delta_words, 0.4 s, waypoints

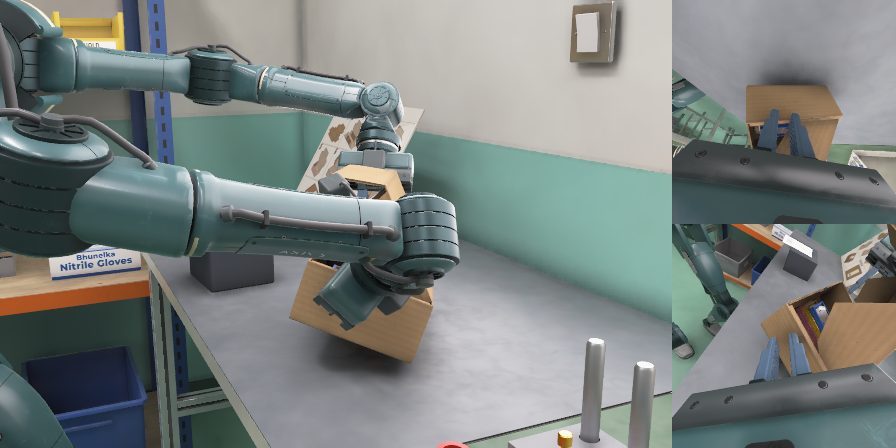R -3 252 759, -35 50 79, 60 -53 60, 15. L 46 247 1028, -12 85 -52, 98 3 -18, 16. Base. Camera 358, 0 22 97, 100 1 0

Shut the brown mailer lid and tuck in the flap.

R left 2 up 4 away 2 tipaway 1 tipleft 5 open 1 L left 1 up 4 near 1 tipleft 5 B500500500
